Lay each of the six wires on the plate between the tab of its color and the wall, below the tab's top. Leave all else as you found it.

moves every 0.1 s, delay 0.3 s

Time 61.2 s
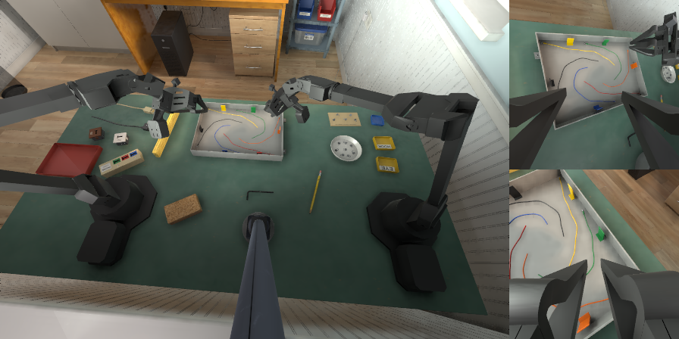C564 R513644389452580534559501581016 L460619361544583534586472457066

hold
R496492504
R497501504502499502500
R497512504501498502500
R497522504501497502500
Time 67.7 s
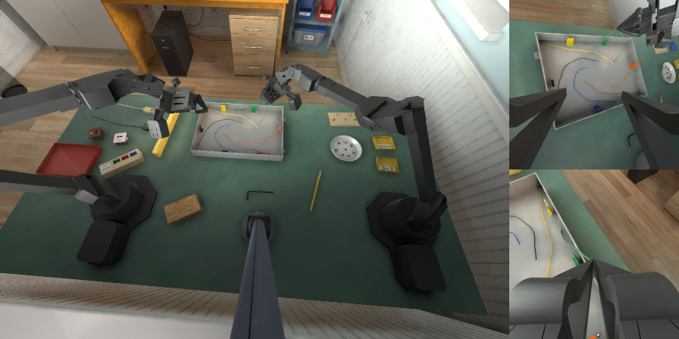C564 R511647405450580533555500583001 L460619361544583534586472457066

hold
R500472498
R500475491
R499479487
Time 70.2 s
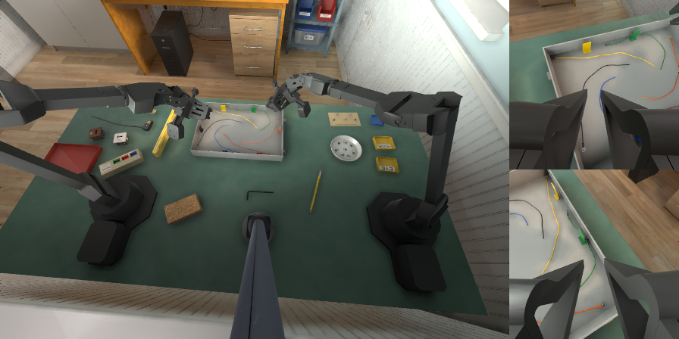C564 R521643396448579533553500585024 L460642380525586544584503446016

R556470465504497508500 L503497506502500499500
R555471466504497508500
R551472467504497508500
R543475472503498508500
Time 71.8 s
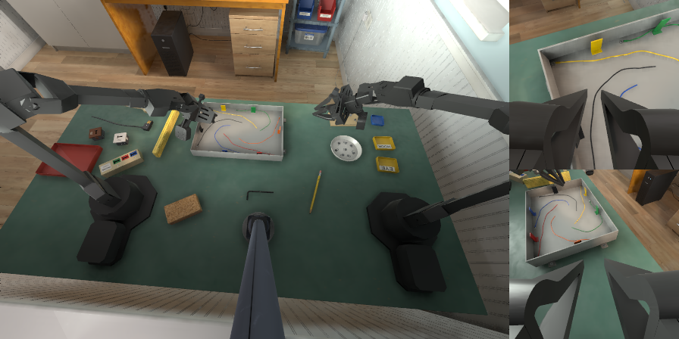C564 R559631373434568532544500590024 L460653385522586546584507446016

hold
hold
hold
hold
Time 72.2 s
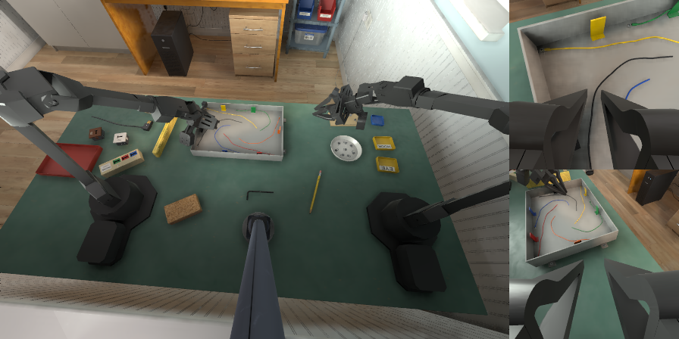C564 R559631373434568532544500590024 L460660384522586546584507446017

L501501500500501500489
hold
hold
hold
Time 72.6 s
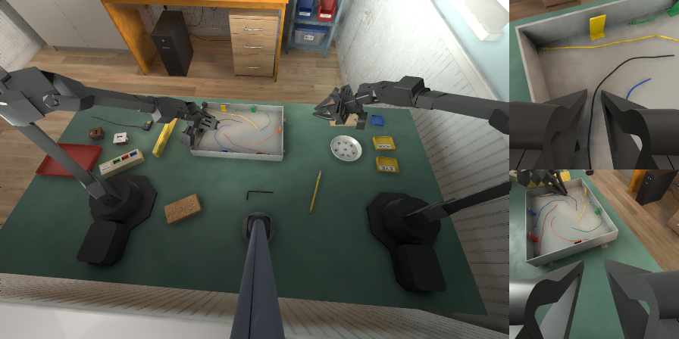C564 R559631373434568532544500590024 L460660385522586546584508446013

L505498498500501499500
L506493500501500497500
L507485501502500497500
L507475503503500496500
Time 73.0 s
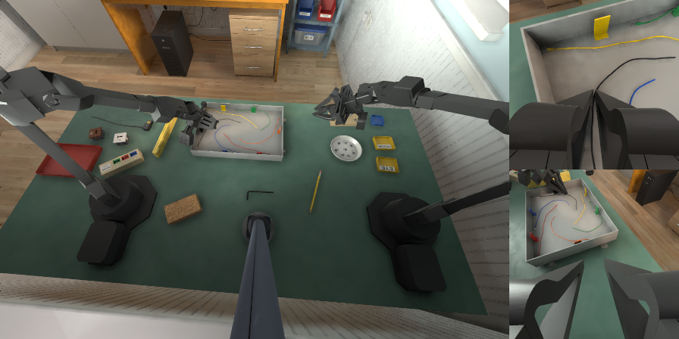C564 R559631373434568532544500590024 L459660385521586546584508446003

L507469504
hold
L506476506
hold
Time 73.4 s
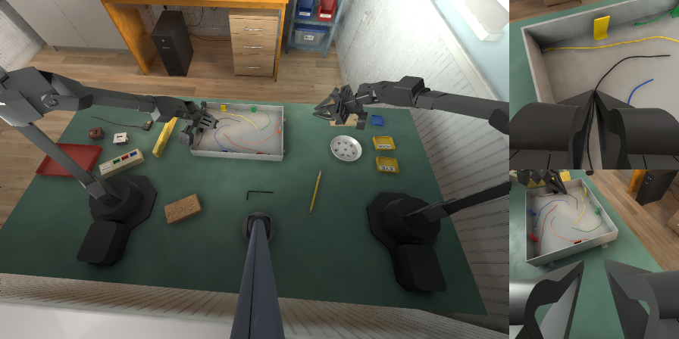C564 R559631373434568532544500590024 L459658385522586546584507446002

hold
L501478501505501500500
L496471496506503504500
L489462492509505509500
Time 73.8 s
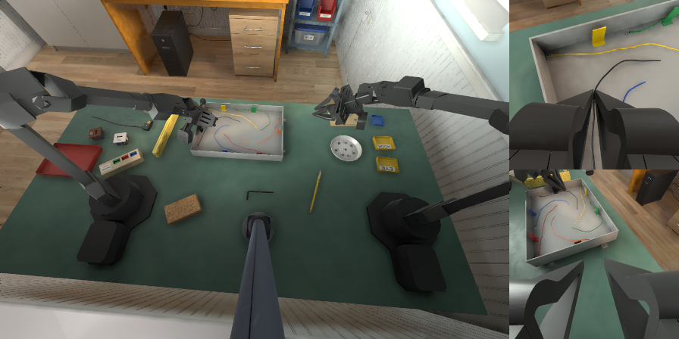C564 R559631373434568532544500590024 L459656385522586546584507446002

L483460490510506512500
L474465493509505512500
L468474497508504510500
L467490503505503507500
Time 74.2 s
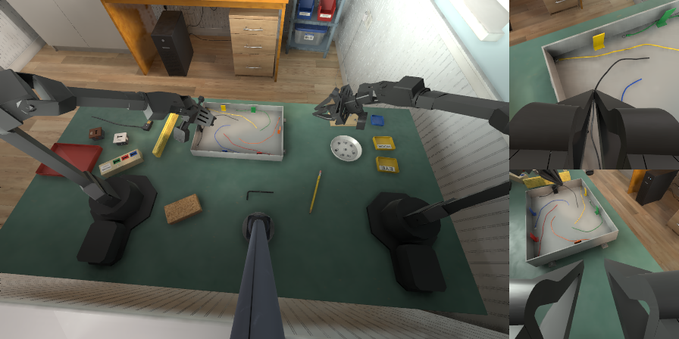C564 R559631373434568532544500590024 L456649383517585550581518444002

L472503508503502503500
L484509512502501500500
L497509514502500498500
L503507511
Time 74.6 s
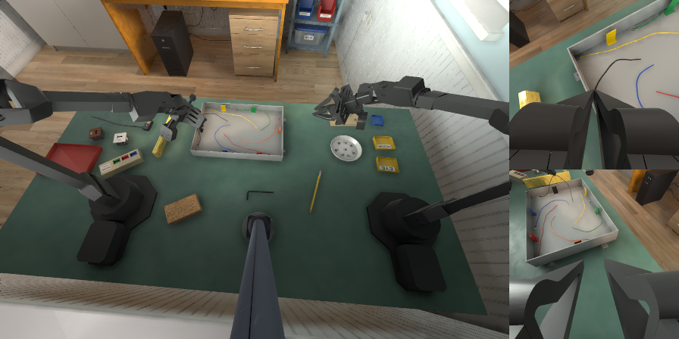C564 R559631373434568532544500590024 L447645382510584554576529442002

L504503507
hold
hold
L509496505
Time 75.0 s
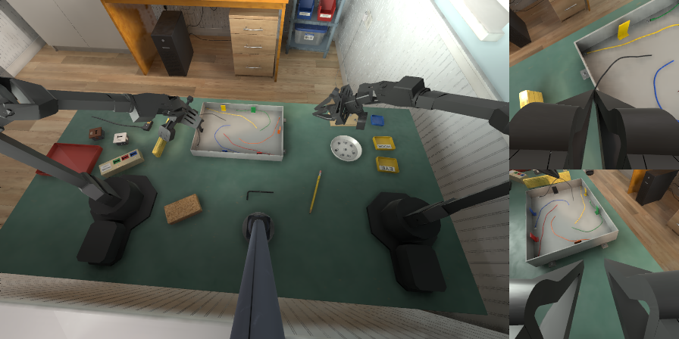C564 R559631373434568532544500590024 L445649385510583554576528442002

L515499505
L521501505
L523503505
L521505505502500499500
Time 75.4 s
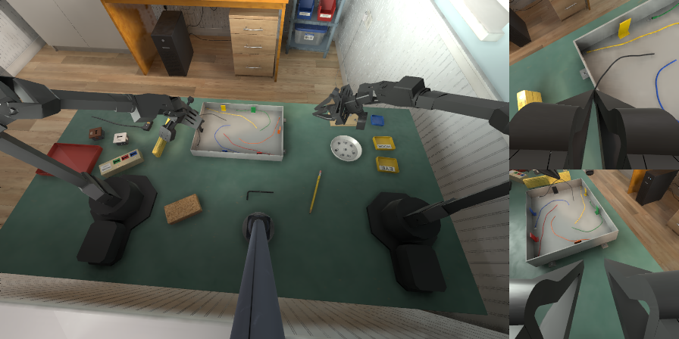C564 R559631373434568532544500590024 L446650385510583554577528443002

L518507505502498499500
L515508505503492499500
L512508504503487499500
L510507502504482499500
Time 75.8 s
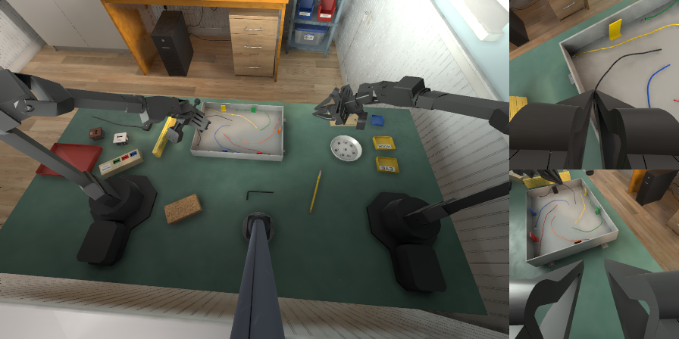C564 R559631373434568532544500590024 L452653385510583554578528443002

L508506502504481500500
L507504502503482500500
L506501503503486500500
L505501501502491499500
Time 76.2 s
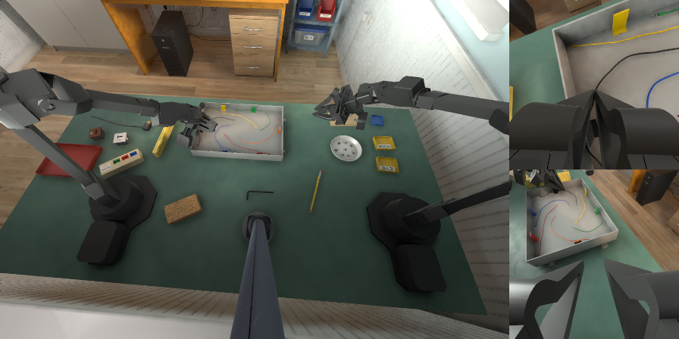C564 R559631373434568532544500590024 L454658385500582557587528460002

hold
hold
hold
L504501501500500499516
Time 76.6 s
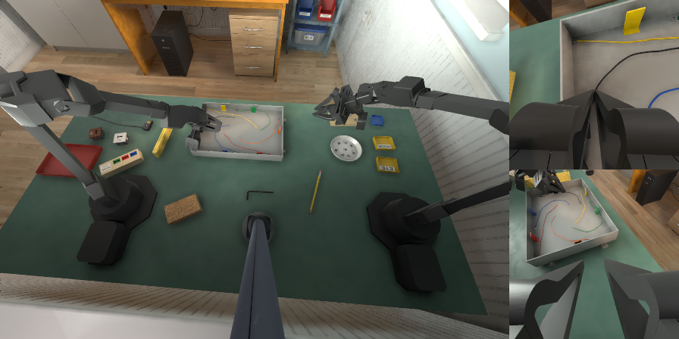C564 R559631373434568532544500590024 L454658385492581559592529472002

hold
hold
hold
L506500500
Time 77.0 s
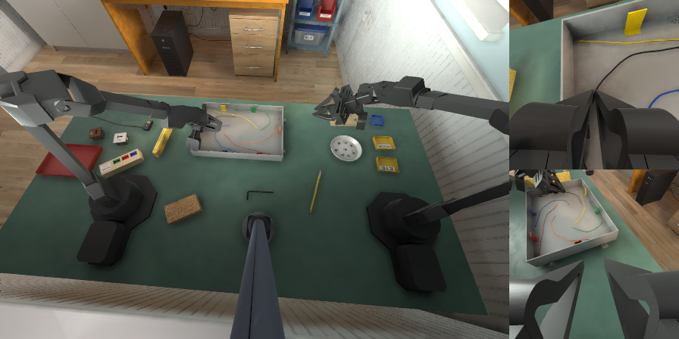C564 R559631373434568532544500590024 L454658386492580559592529473013

L502485503501501498500
L499468507502502496500
L502453508503504495500
L508444508504505494500
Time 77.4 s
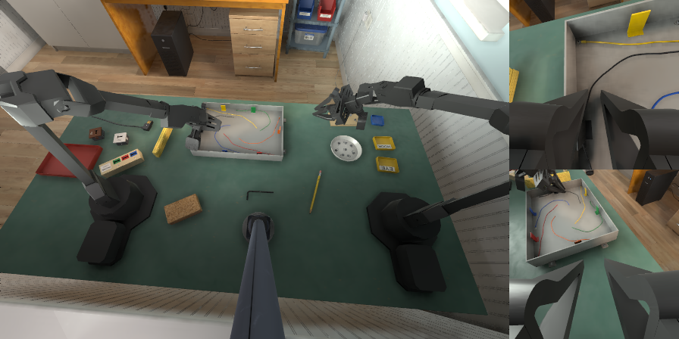C564 R559631373434568532544500590024 L453658386491581559592529473017

L528457498503508493500
L549473487503512491500
L564484479502516490500
L572487477503518490500
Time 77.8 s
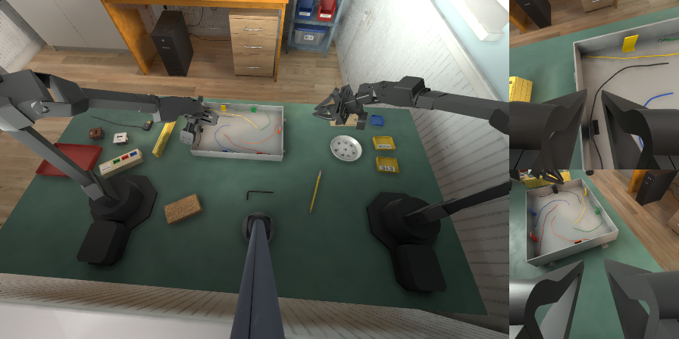C564 R559631373434568532544500590024 L454647387497581559590528468018

L571489477502518491500
L569491478502517491500
L568492478501517492500
L567494478500516493500
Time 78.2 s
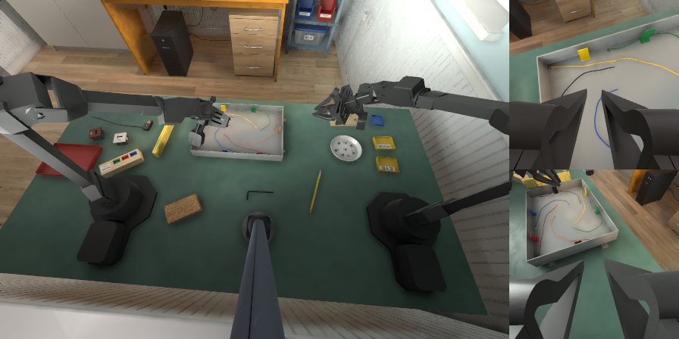C564 R559631373434568532544500590024 L474645379514579559586520452018

L565496478498515494500
L562498479496514495500
L560500481494514497500
L556501484493513498500
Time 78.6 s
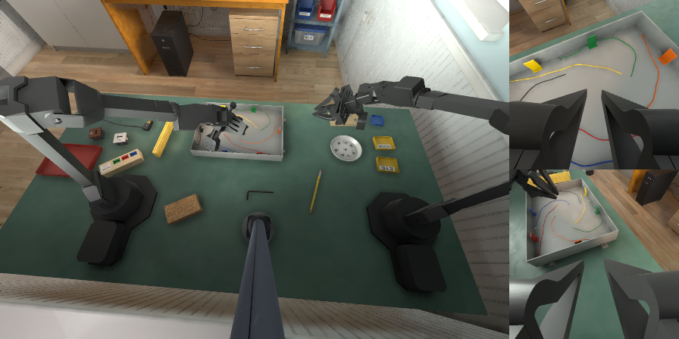C564 R559631373434568532544500590024 L493645372529579555576516437018

L549499487493510498500
L540498491494507498500
L527497495
L516498498
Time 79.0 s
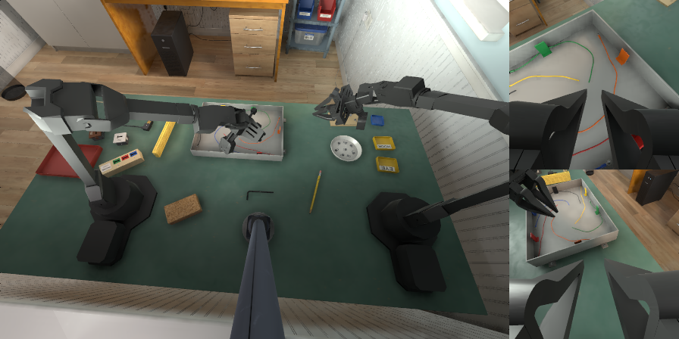C564 R559631373434568532544500590024 L510648366536582544565511425018

hold
L506494501
hold
hold
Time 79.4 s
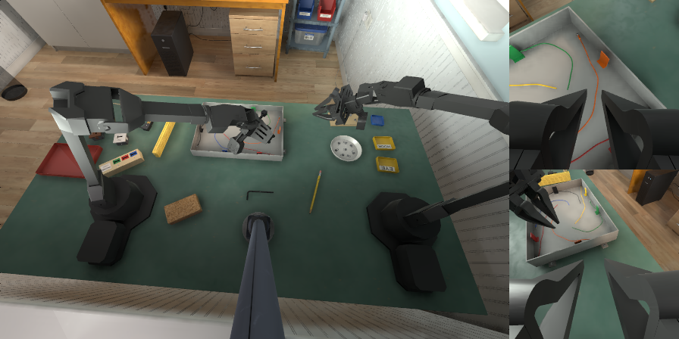C564 R559631373434568532544500590024 L515650364537584539563508423018

L506502501
L506512500502499498500
L506520499503498498500
L505523497503498499500
L504521497
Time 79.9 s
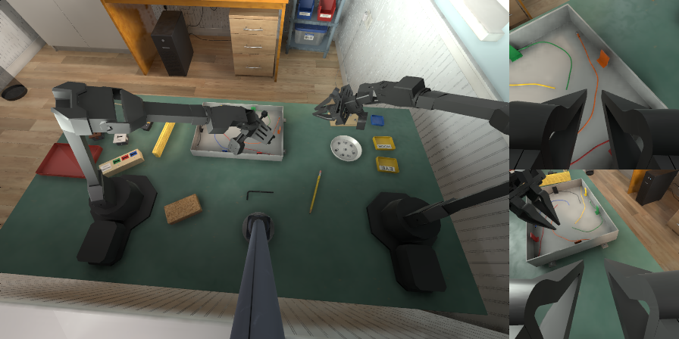C564 R559631373434568532544500590024 L516652365538584540564508424018

L504516499
L503509501
L502503501
hold
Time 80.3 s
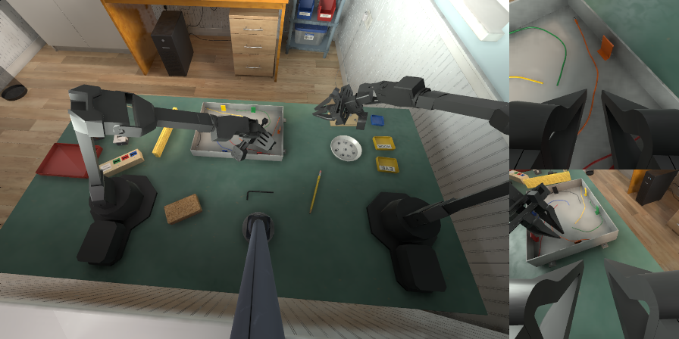C564 R559631373434568532544500590024 L517660364537583542566509425018

hold
hold
L500501501500500500495
L500500500
L500499500
